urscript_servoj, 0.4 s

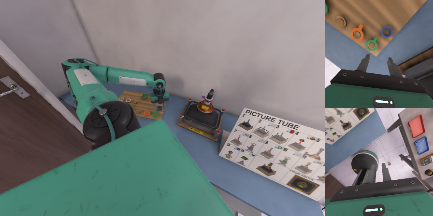R joints 121 63 -103 123 -71 95 -131, 454 -291 339, 1 0 -100, 17 -99 0, 18. L joints 96 103 -112 125 -101 77 99, 340 515 103, 0 -1 -100, 96 -27 0, 54. Torso joints 633. Base. Head 59 47. Camera 94 69 643, 35 58 -73, 86 -52 0
servoj([2.1126, 1.0972, -1.8048, 2.1419, -1.2407, 1.6497, -2.2846]) # right
rq_move(213) # right
servoj([1.6722, 1.7933, -1.9616, 2.1870, -1.7556, 1.3403, 1.7200]) # left
rq_move(131) # left
set_torso([0.633])
set_base([0.000, 0.000, 0.0000])
set_head([1.0296, 0.8193])

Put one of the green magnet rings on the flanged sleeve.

servoj([2.1124, 1.0963, -1.8050, 2.1404, -1.2407, 1.6501, -2.2853]) # right
servoj([1.6016, 1.8355, -2.0479, 2.1476, -1.8324, 1.1982, 1.6649]) # left
set_base([0.000, 0.000, 0.0002])
set_head([1.0269, 0.8194])
